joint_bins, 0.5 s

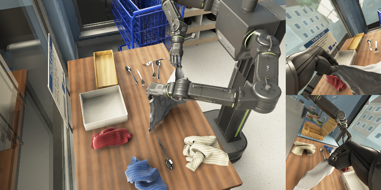R joints 97 40 -103 130 52 -32 59, 400 48 1101, 0 36 -93, 54 78 31, 0, tips 13 34 104, 18 45 105, 3 45 105, -10 40 103, -23 42 92. L joints 91 62 -95 96 115 -33 -19, 585 208 1103, 13 -33 -94, -73 61 -31, 0, tips 13 -32 104, 18 -43 106, 4 -48 105, -10 -40 102, -24 -41 92. Torso joints 800. Base. Camera 789 919 1906, -14 -66 -74, -97 24 -3

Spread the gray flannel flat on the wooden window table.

142 145 117 141 154 141 104 0 128 128 128 128 128 128 128 128 128 128 128 128 128 128 128 126 106 131 125 121 137 138 0 128 128 128 128 128 128 128 128 128 128 128 128 128 128 128 128 128 128 128
